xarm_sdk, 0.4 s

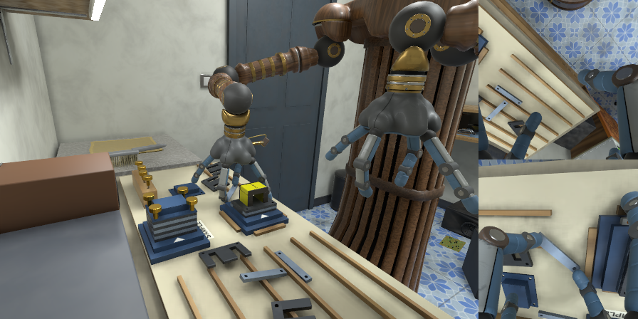R 629 -18 48, -2 -17 -99, 68 72 -14, 75, tips 0 -46 178, 122 0 174, 0 48 179, -122 0 175. L 463 366 185, 0 0 -100, -100 -6 0, 88, tips 0 54 179, 146 0 157, 0 -54 179, -146 0 158. Camera 951 688 391, -42 -85 -31, -90 44 2
right.set_servo_cartesian([629.4, -17.7, 47.6, -172.1, 5.8, 137.1])
right.set_gripper_position(327)
right.move_thumb(0.0, -46.3, 178.4)
right.move_index(121.5, 0.0, 174.0)
right.move_middle(-0.1, 48.3, 179.1)
right.move_ring(-121.8, 0.0, 174.6)
left.set_servo_cartesian([463.1, 365.9, 184.8, 179.9, -0.2, -86.8])
left.set_gripper_position(382)
left.move_thumb(0.0, 53.7, 178.9)
left.move_index(145.6, 0.0, 157.5)
left.move_middle(0.2, -53.8, 178.6)
left.move_ring(-145.9, 0.0, 157.7)

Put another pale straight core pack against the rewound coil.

right.set_servo_cartesian([629.4, -16.3, 64.7, -171.8, 5.3, 139.1])
right.set_gripper_position(260)
right.move_thumb(0.0, -33.9, 173.9)
right.move_index(115.2, 0.0, 176.7)
right.move_middle(0.1, 29.3, 172.2)
right.move_ring(-116.5, 0.0, 176.7)
left.set_servo_cartesian([462.9, 366.0, 184.9, 179.9, -0.1, -86.8])
left.set_gripper_position(383)
left.move_thumb(0.0, 53.9, 178.7)
left.move_index(145.9, 0.0, 157.2)
left.move_middle(0.3, -53.7, 178.7)
left.move_ring(-145.9, 0.0, 157.9)
